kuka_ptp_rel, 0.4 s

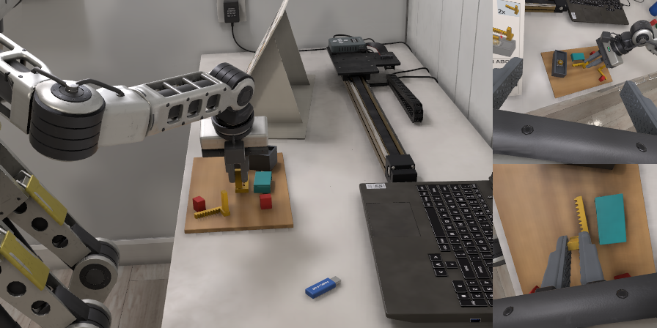R joints 64 46 -78 91 -93 66 -44, 474 -154 785, 4 38 -92, 100 -10 0, 11. L joints 76 64 -45 142 -98 69 52, 374 113 1092, 58 -57 -58, -55 -80 24, 110. Torso joints 357. Base. Camera 419 -1223 1324, 6 90 -44, 99 -9 -5

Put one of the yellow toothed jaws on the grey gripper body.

R: PTP_REL {A1 3.60, A2 0.72, A3 1.72, A4 3.20, A5 1.66, A6 4.12, A7 4.21}
R: GRIP(0.1)
